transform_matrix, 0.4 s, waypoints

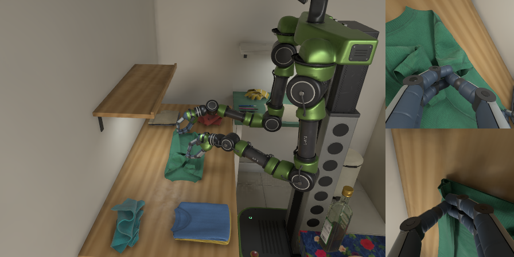R 609 -232 36, 59 17 -79, -76 -23 -62, 0, tips 0 -6 145, 12 2 147, -12 3 147. L 527 31 61, 73 0 -68, 50 -67 54, 0, tips 0 2 145, 12 -4 146, -12 -6 147. Base. Camera 395 1179 891, 8 -86 -51, -100 -9 -1
right matrix: 0.283 -0.755 0.591 0.609 -0.959 -0.226 0.170 -0.232 0.005 -0.615 -0.788 0.036; gripper: 0.000; thumb: 0.000 -0.006 0.145; index: 0.012 0.002 0.147; middle: -0.012 0.003 0.147
left matrix: 0.462 0.503 0.731 0.527 0.738 -0.675 -0.002 0.031 0.492 0.540 -0.683 0.061; gripper: 0.000; thumb: 0.000 0.002 0.145; index: 0.012 -0.004 0.146; middle: -0.012 -0.006 0.147
base: 0.000 0.000 0.000

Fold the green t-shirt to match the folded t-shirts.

right matrix: 0.283 -0.755 0.591 0.589 -0.959 -0.226 0.171 -0.231 0.004 -0.615 -0.788 0.034; thumb: 0.000 0.019 0.130; index: 0.012 -0.018 0.136; middle: -0.012 -0.018 0.136
left matrix: 0.462 0.502 0.731 0.520 0.738 -0.675 -0.003 0.031 0.492 0.540 -0.683 0.051; thumb: 0.000 -0.022 0.130; index: 0.012 0.014 0.136; middle: -0.012 0.014 0.136
